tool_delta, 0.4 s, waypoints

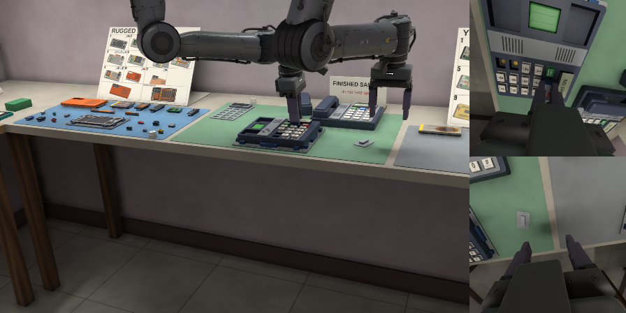R 373 393 1213, 0 100 1, 91 0 -42, 71. L 152 437 1364, 9 100 1, 41 -5 91, 13. Base. Camera 494, -2 38 93, 100 6 0

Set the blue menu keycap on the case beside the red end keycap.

R500500500500501500500 L500502501519500500496 B500500500
